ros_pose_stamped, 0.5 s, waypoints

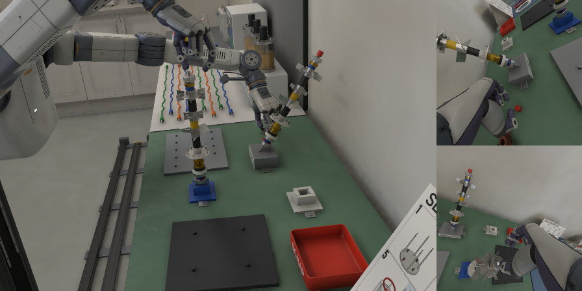R 494 4 353, 0 0 -100, 91 -42 0, 37, tips 15 21 124, 24 72 125, 6 73 125, -10 40 66, -22 39 60. L 689 282 42, 0 0 -100, -34 94 0, 9, tips 17 -30 107, 18 -64 108, 7 -43 74, -10 -40 66, -21 -39 59. Camera 491 -976 612, 3 90 -43, 99 -8 -9
right_pose: {position: {x: 0.4943, y: 0.0041, z: 0.3527}, orientation: {x: 0.843, y: 0.538, z: -0.002, w: 0.000}}
right_gripper: {position: 0.0367}
right_thumb: {thumb_x: 0.0153, thumb_y: 0.0207, thumb_z: 0.1239}
right_index: {index_x: 0.0236, index_y: 0.0722, index_z: 0.1251}
right_middle: {middle_x: 0.0065, middle_y: 0.0727, middle_z: 0.1252}
right_ring: {ring_x: -0.0099, ring_y: 0.0403, ring_z: 0.0661}
right_little: {little_x: -0.0215, little_y: 0.0387, little_z: 0.0596}
left_pose: {position: {x: 0.6885, y: 0.2824, z: 0.0419}, orientation: {x: -0.173, y: 0.985, z: 0.001, w: 0.000}}
left_gripper: {position: 0.0086}
left_thumb: {thumb_x: 0.0171, thumb_y: -0.0301, thumb_z: 0.1067}
left_index: {index_x: 0.0177, index_y: -0.0640, index_z: 0.1075}
left_middle: {middle_x: 0.0066, middle_y: -0.0433, middle_z: 0.0741}
left_ring: {ring_x: -0.0100, ring_y: -0.0401, ring_z: 0.0658}
left_little: {little_x: -0.0213, little_y: -0.0394, little_z: 0.0594}

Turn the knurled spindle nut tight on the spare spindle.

right_pose: {position: {x: 0.4758, y: 0.0139, z: 0.3522}, orientation: {x: 0.725, y: 0.688, z: -0.002, w: -0.002}}
right_gripper: {position: 0.0365}
right_thumb: {thumb_x: 0.0153, thumb_y: 0.0198, thumb_z: 0.1239}
right_index: {index_x: 0.0241, index_y: 0.0728, index_z: 0.1255}
right_middle: {middle_x: 0.0065, middle_y: 0.0737, middle_z: 0.1251}
right_ring: {ring_x: -0.0100, ring_y: 0.0405, ring_z: 0.0654}
right_little: {little_x: -0.0214, little_y: 0.0391, little_z: 0.0591}
left_pose: {position: {x: 0.6886, y: 0.2823, z: 0.0418}, orientation: {x: -0.173, y: 0.985, z: 0.001, w: 0.000}}
left_gripper: {position: 0.0089}
left_thumb: {thumb_x: 0.0172, thumb_y: -0.0297, thumb_z: 0.1071}
left_index: {index_x: 0.0176, index_y: -0.0640, index_z: 0.1074}
left_middle: {middle_x: 0.0066, middle_y: -0.0433, middle_z: 0.0742}
left_ring: {ring_x: -0.0101, ring_y: -0.0403, ring_z: 0.0653}
left_little: {little_x: -0.0213, little_y: -0.0386, little_z: 0.0601}
